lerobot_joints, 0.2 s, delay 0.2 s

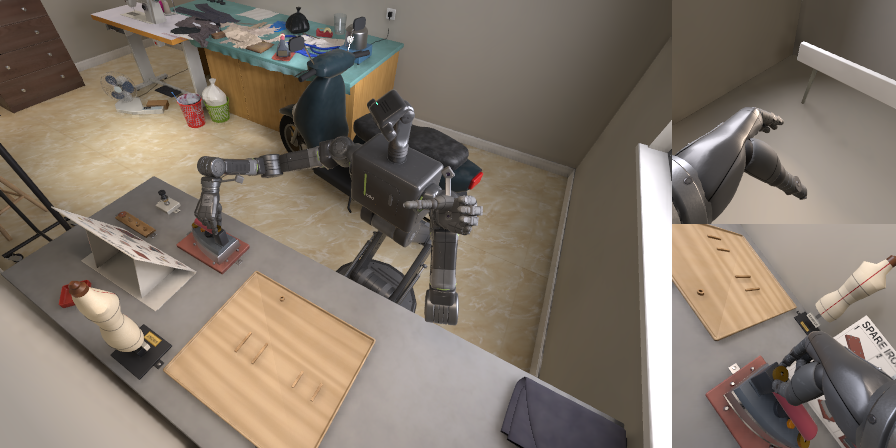R joints 57 52 -20 84 75 -88 -22, 549 -380 170, 1 2 -100, 82 58 2, 10, tips 15 30 124, 15 64 128, 6 44 64, -9 41 57, -21 40 53. L joints 70 31 0 131 -3 -64 91, 412 310 663, 84 -32 44, 0 -81 -59, 96, tips 15 12 123, 21 -106 124, 4 -106 125, -13 -107 122, -28 -104 102. Torso joints 246. Base. Camera 871 461 1088, -51 -44 -74, -67 74 3
{"right_j1.pos": 56.7, "right_j2.pos": 52.0, "right_j3.pos": -19.6, "right_j4.pos": 84.3, "right_j5.pos": 75.1, "right_j6.pos": -87.7, "right_j7.pos": -22.0, "right_grip.pos": 10, "right_thumb_x.pos": 14.6, "right_thumb_y.pos": 29.7, "right_thumb_z.pos": 123.9, "right_index_x.pos": 14.6, "right_index_y.pos": 64.5, "right_index_z.pos": 127.9, "right_middle_x.pos": 6.1, "right_middle_y.pos": 44.1, "right_middle_z.pos": 64.2, "right_ring_x.pos": -9.4, "right_ring_y.pos": 41.0, "right_ring_z.pos": 57.4, "right_little_x.pos": -21.5, "right_little_y.pos": 40.3, "right_little_z.pos": 52.6, "left_j1.pos": 69.7, "left_j2.pos": 31.1, "left_j3.pos": -0.4, "left_j4.pos": 131.4, "left_j5.pos": -2.9, "left_j6.pos": -64.0, "left_j7.pos": 90.5, "left_grip.pos": 100, "left_thumb_x.pos": 15.0, "left_thumb_y.pos": 12.0, "left_thumb_z.pos": 123.1, "left_index_x.pos": 21.1, "left_index_y.pos": -105.7, "left_index_z.pos": 124.2, "left_middle_x.pos": 4.0, "left_middle_y.pos": -106.2, "left_middle_z.pos": 125.3, "left_ring_x.pos": -12.6, "left_ring_y.pos": -106.9, "left_ring_z.pos": 121.5, "left_little_x.pos": -28.1, "left_little_y.pos": -104.4, "left_little_z.pos": 102.2, "t1.pos": 245.9, "forward.pos": 0.0, "left.pos": 0.0, "turn_left.pos": 0.0}

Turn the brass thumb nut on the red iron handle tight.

{"right_j1.pos": 57.0, "right_j2.pos": 51.9, "right_j3.pos": -19.8, "right_j4.pos": 84.1, "right_j5.pos": 74.9, "right_j6.pos": -87.9, "right_j7.pos": -21.9, "right_grip.pos": 17, "right_thumb_x.pos": 14.7, "right_thumb_y.pos": 24.4, "right_thumb_z.pos": 123.1, "right_index_x.pos": 14.4, "right_index_y.pos": 72.7, "right_index_z.pos": 126.5, "right_middle_x.pos": 6.1, "right_middle_y.pos": 44.7, "right_middle_z.pos": 66.9, "right_ring_x.pos": -9.5, "right_ring_y.pos": 40.5, "right_ring_z.pos": 60.0, "right_little_x.pos": -21.5, "right_little_y.pos": 39.8, "right_little_z.pos": 54.7, "left_j1.pos": 69.7, "left_j2.pos": 31.1, "left_j3.pos": -0.4, "left_j4.pos": 131.4, "left_j5.pos": -2.9, "left_j6.pos": -64.0, "left_j7.pos": 90.5, "left_grip.pos": 100, "left_thumb_x.pos": 15.0, "left_thumb_y.pos": 11.9, "left_thumb_z.pos": 123.1, "left_index_x.pos": 21.1, "left_index_y.pos": -105.6, "left_index_z.pos": 124.2, "left_middle_x.pos": 4.0, "left_middle_y.pos": -106.2, "left_middle_z.pos": 125.3, "left_ring_x.pos": -12.6, "left_ring_y.pos": -106.9, "left_ring_z.pos": 121.5, "left_little_x.pos": -28.1, "left_little_y.pos": -104.4, "left_little_z.pos": 102.2, "t1.pos": 245.9, "forward.pos": 0.0, "left.pos": -0.1, "turn_left.pos": 0.0}
